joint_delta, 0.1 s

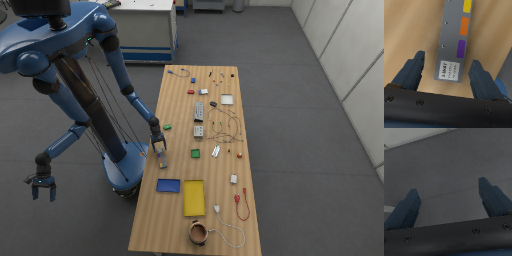R joints 79 -13 116 13 -59 164, 203 -625 1028, 32 -65 -69, -91 -42 -2, 94. L joints -16 -1 79 17 -51 146, 483 51 848, 37 -34 -86, -67 -74 0, 72. Torso joints 845. Base. Camera 1125 -514 2206, -32 51 -80, 85 53 -1

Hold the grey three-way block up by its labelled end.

R500500501500500500500 L495501493496509510500
